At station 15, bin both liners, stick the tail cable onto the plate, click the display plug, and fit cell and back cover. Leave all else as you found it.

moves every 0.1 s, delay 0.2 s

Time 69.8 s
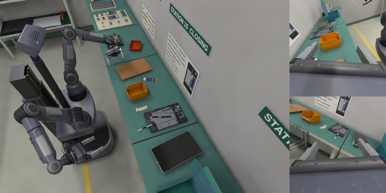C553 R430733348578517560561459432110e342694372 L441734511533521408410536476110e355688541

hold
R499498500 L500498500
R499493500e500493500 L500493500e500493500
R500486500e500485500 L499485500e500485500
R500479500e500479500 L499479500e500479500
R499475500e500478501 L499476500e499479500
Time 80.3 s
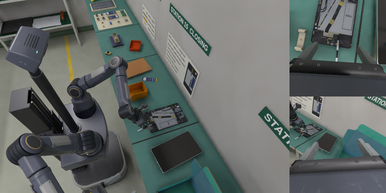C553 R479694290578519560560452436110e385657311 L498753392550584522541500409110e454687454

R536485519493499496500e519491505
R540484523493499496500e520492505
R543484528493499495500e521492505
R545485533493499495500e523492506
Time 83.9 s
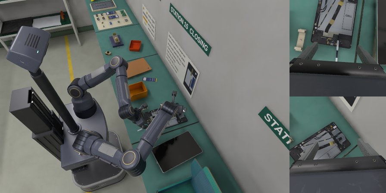C553 R542736404527579555596485475110e481697308 L498753392550584522541500409110e454687454

R490505494502498508500e503514495
R492503497501498505500e502510497
R495501498501499503500
R497500499
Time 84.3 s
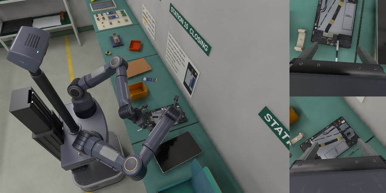C553 R538738401515580559597499478110e482703305 L498753392550584522541500409110e454687454

hold
hold
hold
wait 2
R498498502
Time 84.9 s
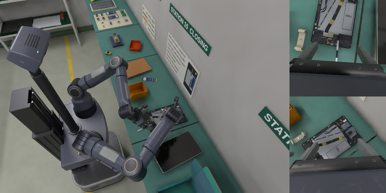C553 R537739401513580559598500478110e482704305 L498753392550584522541500409110e454687454

hold
hold
hold
R499507500500500500460 L499504500500500500460
R499516500499500500460 L499510500500500500460
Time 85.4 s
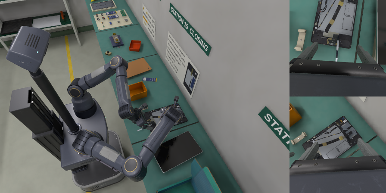C553 R537738401514580559598500478110e482703305 L498753392550584522541500409110e454687454

R499522499499500500460 L499516500500501500460
R499522499 L498518500
R498522499500500500460 L498520500
R498522499500500500460 L498520499500500501500
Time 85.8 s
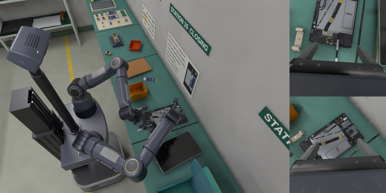C553 R537746401513580558598500478093e482707304 L498758392550584522540500408110e455689453

R499522499500501500460 L499517500
R499523500500500500460 L499512500499500500460
R499522500500500500460 L499508500499500500460
R499522500500500500472 L499506500500500500460
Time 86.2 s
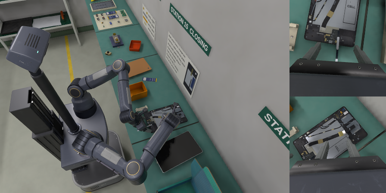C553 R537756400513580558597500477035e483712303 L498766392549584522540501408078e457693452

R499520499 L499505501500500500465
R499518499 L499505501
R498514500 L499505501
R499509501 L499504500
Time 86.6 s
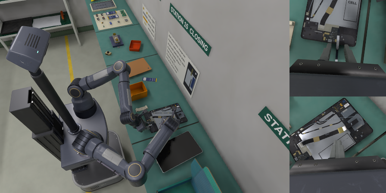C553 R537765400513580559597500478000e483716302 L498769392549584522540500408022e458694452

R499507500 L498502500
R498506500
R498504500
L499501500500500500500
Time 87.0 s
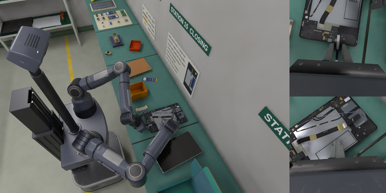C553 R537769400513580559597500478000e483718302 L498771392549584522540500408022e458695452

Le502504501
hold
hold
L499499501
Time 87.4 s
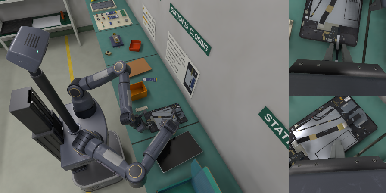C553 R537769400514580559597500478000e483718302 L498771392550584522540500408022e459695452

L499498501500500500486
hold
hold
hold
hold
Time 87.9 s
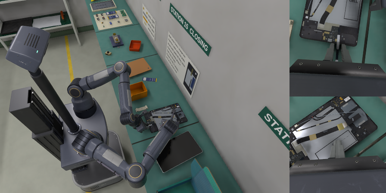C553 R537769400514579559597500478000e483718302 L498770392550584522540500408007e458695452

hold
L499494500
L498490500
L496488499
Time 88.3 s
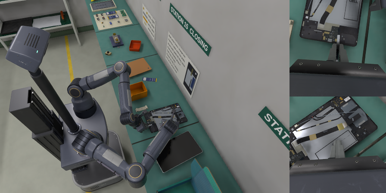C553 R537769400514579559597500478000e483718302 L498770392550584522540500408007e458695452

L494488498
L494485498
L497483499
L497482500
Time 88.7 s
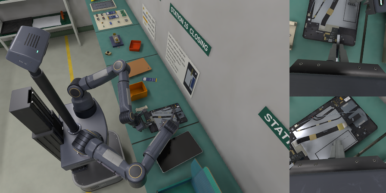C553 R537769400514579559597500478000e483718302 L497765391550584522540500408007e457692452

L498482500
L499488500
hold
hold
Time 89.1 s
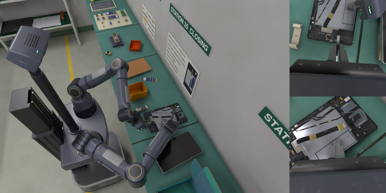C553 R537769400514579559597500478000e483718302 L496758391550584522540500408007e455688452

L497494509
L495487520e493494520
L492480532e487490531
L490478541
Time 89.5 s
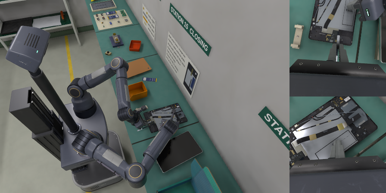C553 R537769400514579559597500478000e483718302 L496756393550584522540500408007e453686456

L488480547500501500500
L488485550
L487490553500501500500e466489547
L487495554501501500500e463493546
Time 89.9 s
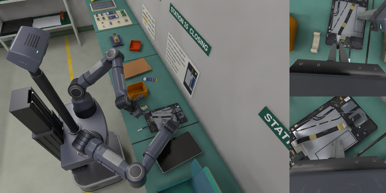C553 R537769400514579559597500478000e483718302 L492748411550584521539500408007e442679475

L487498553501502500500e460494542
L487499554e454494541
L487500554500502500500e450495537
L487501554e448496532
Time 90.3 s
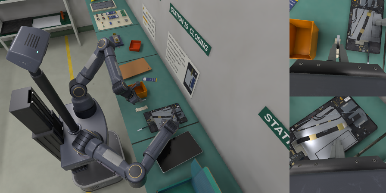C553 R537769400514580559597500478000e483718302 L486746436551584520537500407007e424676493

L487504552500501500500e449498527
L488509549500501500500e454502522
L492522534e476510517
L495533520500501500500e497516513
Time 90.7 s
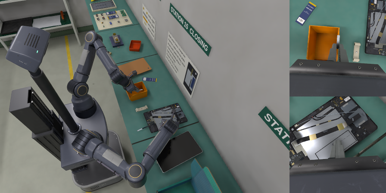C553 R537769400514580559597500478000e483718302 L481747456551584519535500406007e403676505

L497532508e508517510
L498523503501500500515
L499512500
hold
